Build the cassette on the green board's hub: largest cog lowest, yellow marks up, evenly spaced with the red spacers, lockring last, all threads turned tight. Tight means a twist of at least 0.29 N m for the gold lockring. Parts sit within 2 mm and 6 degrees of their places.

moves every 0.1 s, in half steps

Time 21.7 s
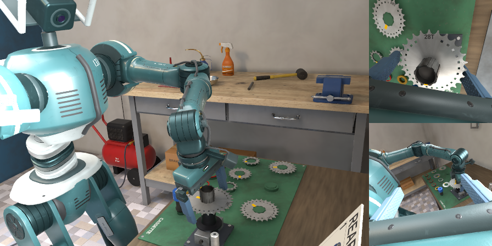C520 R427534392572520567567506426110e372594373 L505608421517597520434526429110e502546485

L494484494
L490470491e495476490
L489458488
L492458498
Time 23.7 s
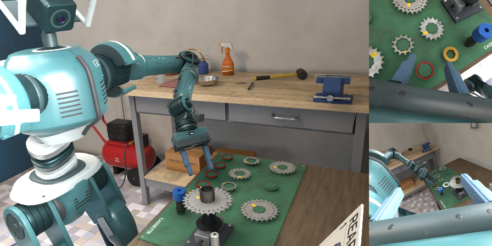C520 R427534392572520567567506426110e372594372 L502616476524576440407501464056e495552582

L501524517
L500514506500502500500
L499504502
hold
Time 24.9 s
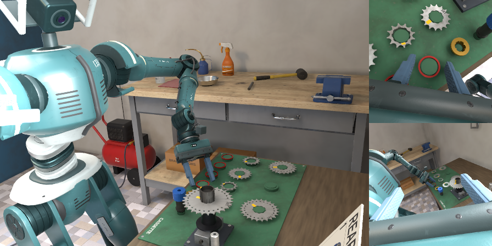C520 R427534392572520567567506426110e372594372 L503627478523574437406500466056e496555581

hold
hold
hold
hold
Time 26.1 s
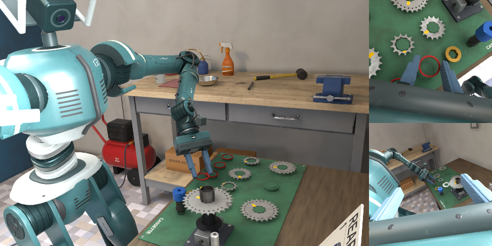C520 R427534392572520567567506426110e372594373 L503619476523574437406499465040e496552581

L502426451498496506500
L504426432498496506500
L503430415498496506500
L504440403496494505500
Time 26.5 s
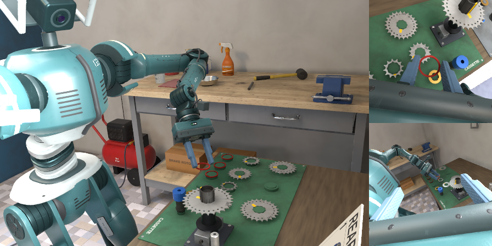C520 R427534392572520567567506426110e372594373 L504602459522575437408494462040e505548569

L506450397496494507500
L505460395496494507500
L505466395496496505500
L506476399496496505500
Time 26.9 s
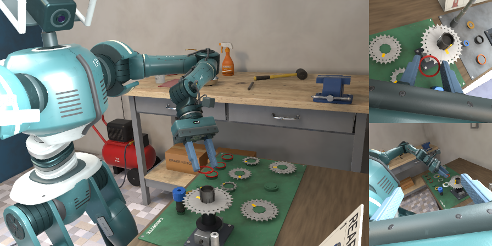C520 R427534392572520567567506426110e372594373 L505594436520574436410489458040e515547546

L505484407496496505500
L504492426497496503500
L502500444
L503506463
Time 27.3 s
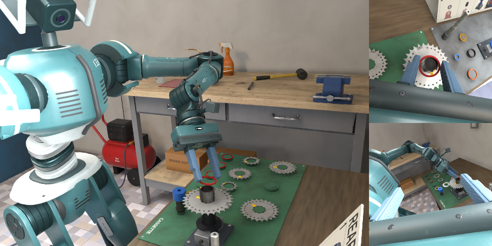C520 R427534392572520567567506426110e372594373 L506593421520574436411486456040e516547529

L502506480
L500504492
hold
hold
hold
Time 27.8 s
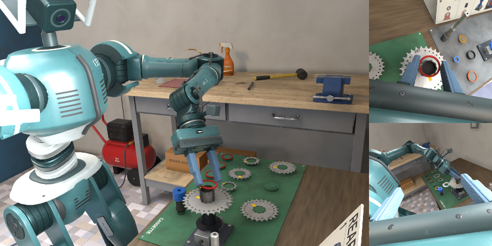C520 R427534392572520567567506426110e372594373 L506594419520574436411486456040e516547526

L500504500
L498510501502500501500
L498510501
L498508501
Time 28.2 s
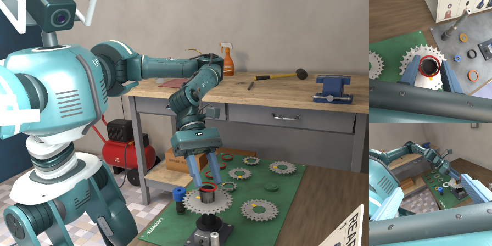C520 R427534392572520567567506426110e372594373 L506595419520574436411486456040e516548526

L500506500
L498504499
hold
hold
L498500499
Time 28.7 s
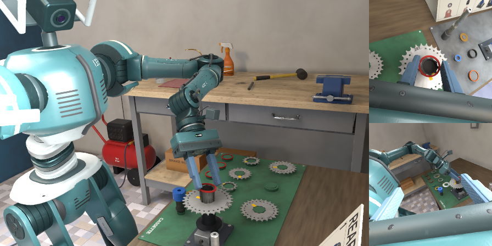C520 R427534392572520567567506426110e372594373 L505596419520574436411486456040e516549526

L498502499502500494500
L498502499505500489500
L498502499506500487500
L500502500506500487500
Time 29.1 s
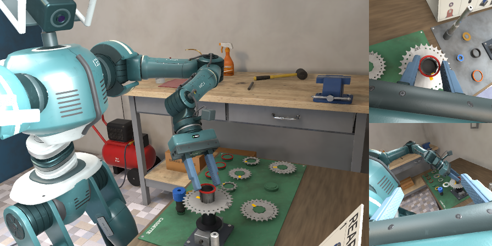C520 R427534392572520567567506426110e372594373 L505596419525575438410494456040e516548523

L500504500505500489500
L500506500504500493500
L500510500
L502512501
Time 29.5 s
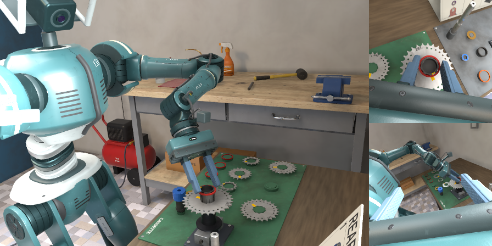C520 R427534392572520567567506426110e372594373 L505598419529575440410500456040e516548521

L500512500
L500510500
L500510500
L500510500
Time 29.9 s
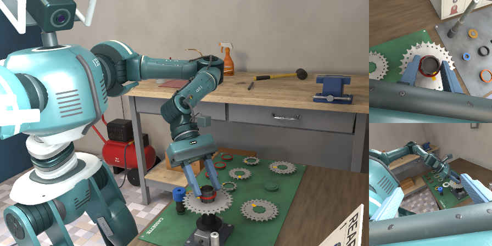C520 R427534392572520567567506426110e372594373 L505600419529575440410500456040e516549521

L500510500
L500512500
L500512500
L500510500
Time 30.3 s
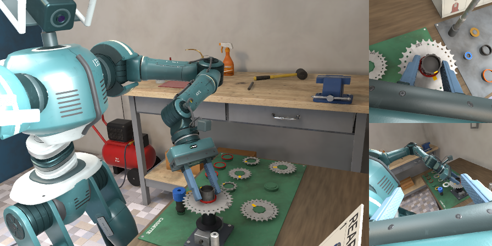C520 R427534392572520567567506426110e372594373 L505603419529575440410500456040e515551521

hold
L500502500
hold
hold
L500502500502500501516
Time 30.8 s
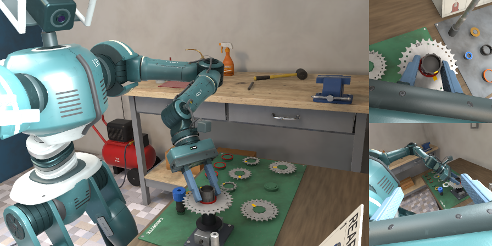C520 R427534392572520567567506426110e372594373 L505603419529575440410500456041e515551521

hold
hold
hold
L500498500500500500540
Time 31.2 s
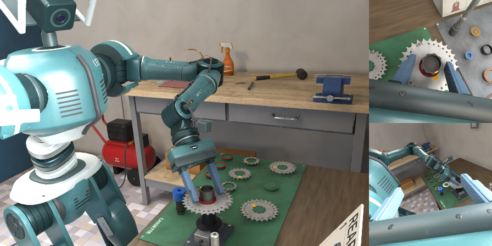C520 R427534392572520567567506426110e372594373 L505603419529575441410500456060e515551521

L503484503501500498540
L512468508499498498540
L530454519496494499537
L548454534496490499500
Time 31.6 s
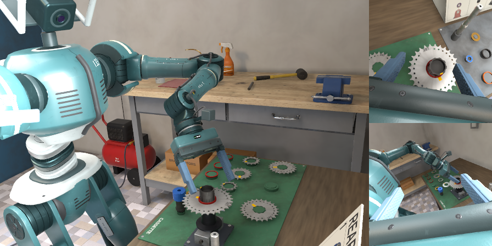C520 R427534392572520567567506426110e372594373 L510596422532574441412500453096e516547524

L572470551497486497500
L589498565497484497500
L594530568495482496500
L589558565495482496500
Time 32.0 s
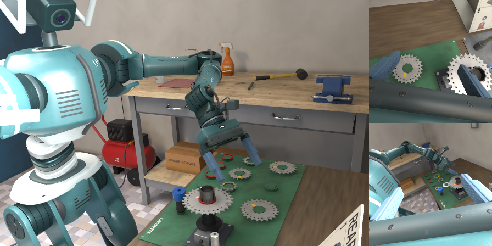C520 R427534392572520567567506426110e372594373 L526596434539572443417500444110e516547539

L570578551495482496500
L550586536497484497500
L529580521497488497500
L512566508497492497500
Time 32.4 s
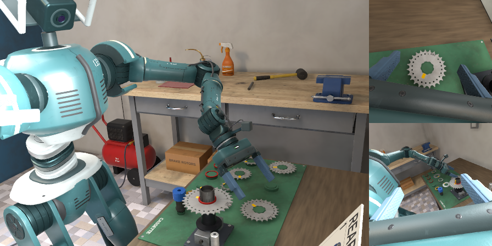C520 R427534392572520567567506426110e372594373 L538615443548569446425500434110e513557545

L502546501
L498528499500498500500
L498514499
hold
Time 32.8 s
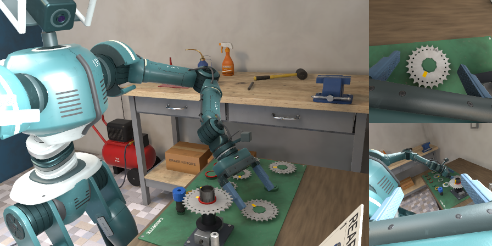C520 R427534392572520567567506426110e372594373 L538621443549568446426501433110e512561544

hold
L501500498
L504512493
L510524488
L507530490
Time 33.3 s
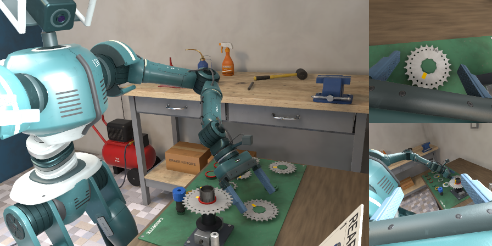C520 R427534392572520567567506426110e372594373 L539623441549569446426500433110e512563542

L504526493
L501516496
L502508501498500499477
hold
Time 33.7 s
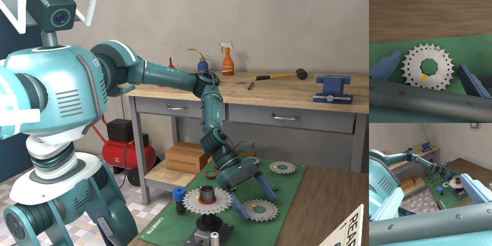C520 R427534392572520567567506426110e372594373 L539627440549568446426500433104e512565541

hold
hold
L501498498
L500490500
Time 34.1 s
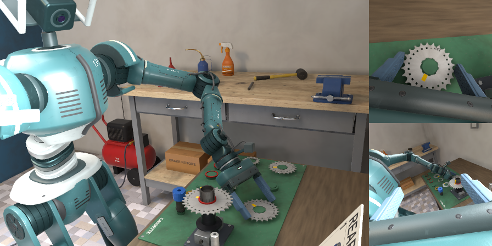C520 R427534392572520567567506426110e372594373 L540628441549568445426500433096e512565541

L498478499500498500500
L496460499499492502500
L495444496499486502500e509472492
L486426492497480503500
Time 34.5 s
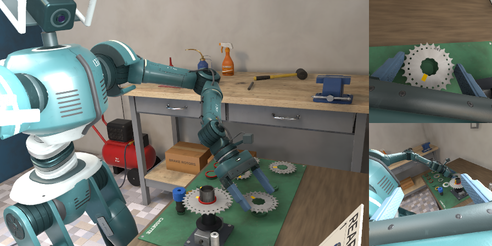C520 R427534392572520567567506426110e372594373 L539619440551568448430499429096e513561541

L474412484494472505500
L459406475494466505500
L445410467494464505500
L431422458493464504500
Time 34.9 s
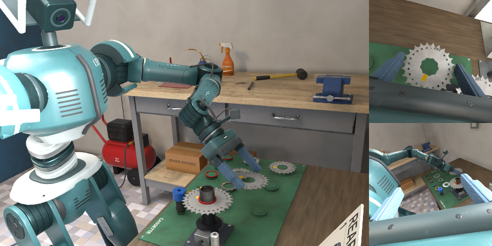C520 R427534392572520567567506426110e372594373 L532602436559568457445494416096e515556531

L421436451493464504500
L417458450493466504500
L423480451493470502500
L436504462496478501500
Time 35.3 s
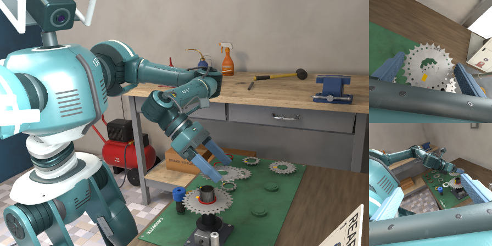C520 R427534392572520567567506426110e372594373 L515590426567568470469488406096e512556507

L452518471496486501500
L472520483
L486516492
L497508497500500500500
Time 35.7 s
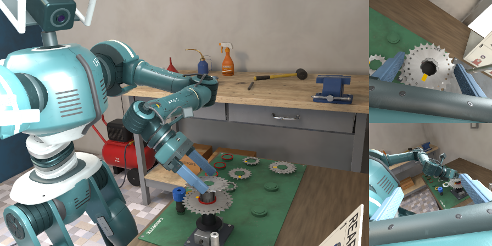C520 R427534392572520567567506426110e372594373 L506594421569567474478486403096e508559498

hold
hold
L500502500
L500504500
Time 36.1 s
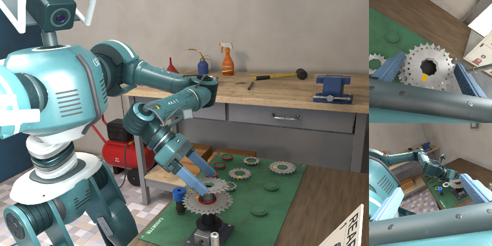C520 R427534392572520567567506426110e372594373 L506594420569567474478486403096e508559498

L498508499501500498500
L498510499
hold
L500504500
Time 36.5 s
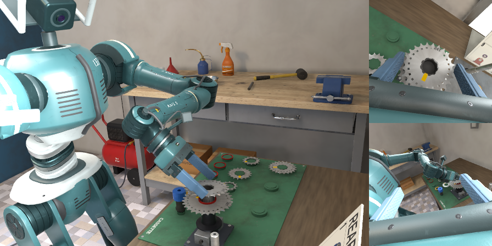C520 R427534392572520567567506426110e372594373 L506596420570567475478486403096e507560498

hold
L499502498
hold
L499500498504500499500
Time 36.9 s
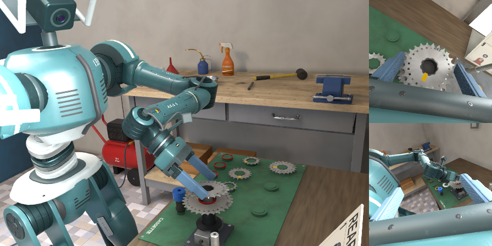C520 R427534392572520567567506426110e372594373 L506596420570567475478487403096e507560498

L499500498509500498500
L499502498511502497500
L499502498514502496500
L499502498513500498500
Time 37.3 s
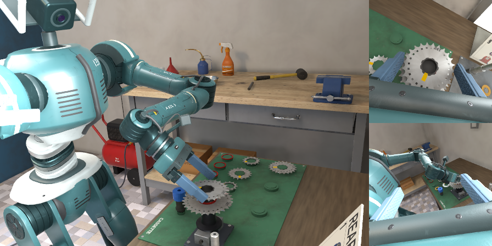C520 R427534392572520567567506426110e372594373 L506597420572567481478497403096e506559495

L498504499509500498500
L500506500504500499500
L500508500
L498510499
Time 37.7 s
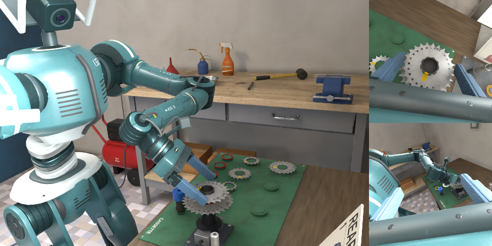C520 R427534392572520567567506426110e372594373 L506598420572568484478500403096e505559493

L498510499
L500508500
L500508500
L500510500
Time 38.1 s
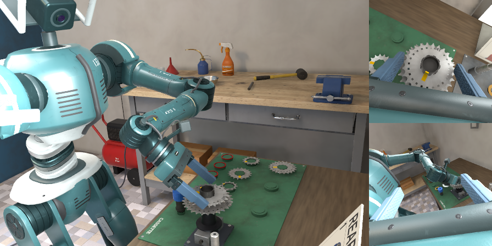C520 R427534392572520567567506426110e372594373 L506600420572568484478500403096e505560493

L500510500
L500508500
L500508500
L500508500
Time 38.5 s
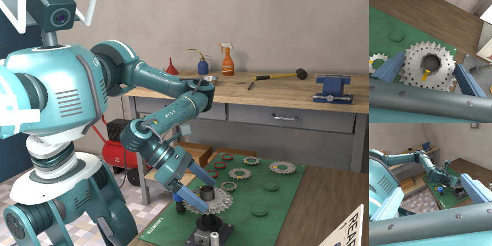C520 R427534392572520567567506426110e372594373 L506602420572568484478500403096e505561493

hold
hold
L500500500
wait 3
L500500500500500500515
hold
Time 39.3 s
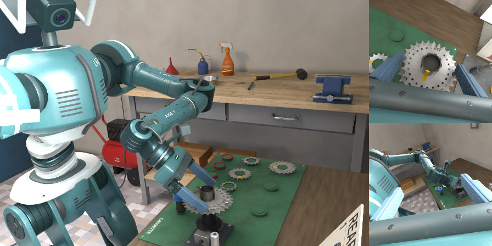C520 R427534392572520567567506426110e372594373 L506602420572568484478500403103e505561493

hold
hold
L502496499
L512488495500502500500
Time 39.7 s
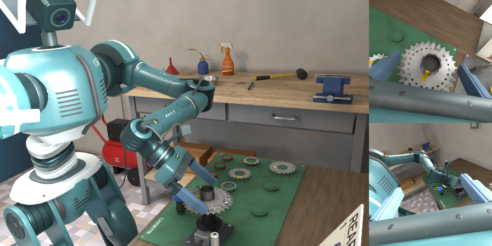C520 R427534392572520567567506426110e372594373 L506602420572568483477500403110e505561493

L522476496500506500460
L533462508502514501460
L537460530501520502460
L532472566501528502460
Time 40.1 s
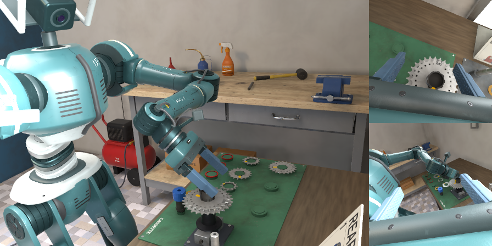C520 R427534392572520567567506426110e372594373 L513594424569569476466501406088e510556501

L521488594501532502464
L510504605501534502500
L501516607503536503500
L494526609503536503500
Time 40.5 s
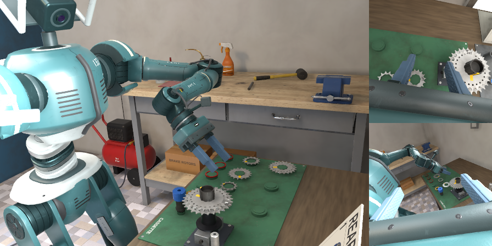C520 R427534392572520567567506426110e372594373 L515596447558570459442501418056e515554533

L492532608503536503500
L490536608503536503500
L491538606503536503500
L489544605503538503500
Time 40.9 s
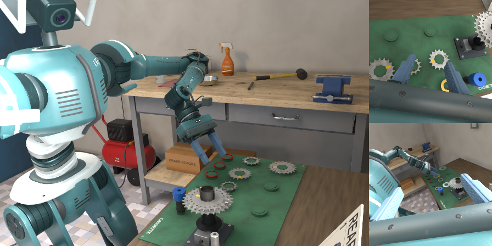C520 R427534392572520567567506426110e372594373 L513604471543573446422501438056e505551569

L491548600503536503500
L491552591503534503500
L493552579504530501500
L496546561504522501500
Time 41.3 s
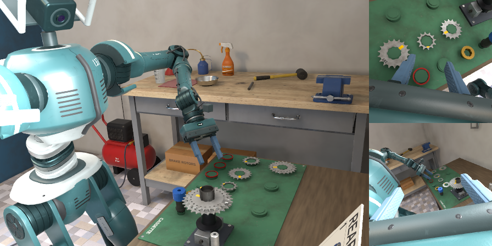C520 R427534392572520567567506426110e372594373 L511615490528574439409500458056e486546591

L499540544502514501500
L500530527500508500500
L500520515
hold
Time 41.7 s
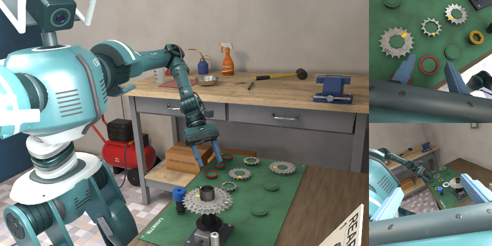C520 R427534392572520567567506426110e372594373 L511620495525575438407500463056e482546594

L500502500502500501500
hold
hold
L500512494
